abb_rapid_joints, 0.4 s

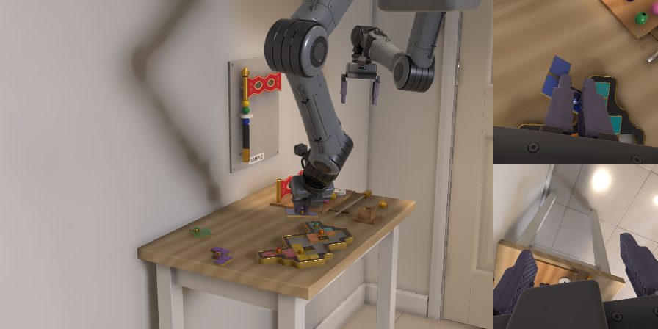R joints 8 -3 46 105 -12 -111 24, 364 -478 1006, 2 8 -100, -85 -53 -6, 94. L joints 15 55 -100 100 31 -10 -142, 243 177 837, 52 -51 -68, -70 -71 0, 13. Torso joints 699. Base. Camera -472 1593 1333, 51 -83 -24, -85 -52 -1
T_ROB_R: MoveAbsJ [8.3,-3.4,45.7,105.1,-11.8,-111.5,23.9], vmax, fine, tool0;
T_ROB_R: g_MoveTo 94.0;
T_ROB_L: MoveAbsJ [14.5,55.4,-100.4,99.8,30.5,-9.9,-141.7], vmax, fine, tool0;
T_ROB_L: g_MoveTo 12.5;
Set_torso [699.0];
Set_base [0.0,0.0,0.0];

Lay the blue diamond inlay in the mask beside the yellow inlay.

T_ROB_L: MoveAbsJ [6.6,51.7,-99.4,99.9,46.9,-18.5,-139.1], vmax, fine, tool0;
T_ROB_L: g_MoveTo 0.3;
Set_base [-0.1,0.1,0.0];
